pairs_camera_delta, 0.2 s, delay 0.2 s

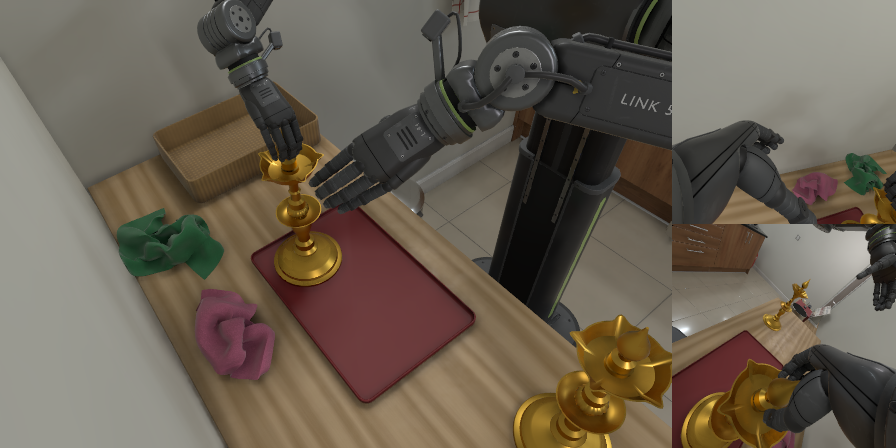R -88 -137 843, 6 65 75, 61 57 -55, 38, tips 13 14 105, 18 64 105, 3 65 106, -10 65 102, -23 66 92. L 18 -70 565, -37 17 92, 75 -53 40, 81, tips 13 10 103, 18 -89 104, 3 -90 105, -11 -90 102, -24 -88 86. Base. Camera 1696, -8 -66 -75

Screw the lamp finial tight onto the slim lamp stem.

R: position x=+3 y=+0 z=-2 rotation rx=-2.1 ry=-11.6 rz=-14.3 grip=+1 thumb thumb_x=+0 thumb_y=-1 thumb_z=+0 index index_x=+0 index_y=+0 index_z=+0 middle middle_x=+0 middle_y=+0 middle_z=+0 ring ring_x=+0 ring_y=+1 ring_z=+0 little little_x=+0 little_y=+0 little_z=+0 | L: position x=+1 y=+1 z=-1 rotation rx=+0.0 ry=+0.0 rz=+0.0 thumb thumb_x=+0 thumb_y=+0 thumb_z=+0 | base forward=+0 left=+0 turn_left=+0.0
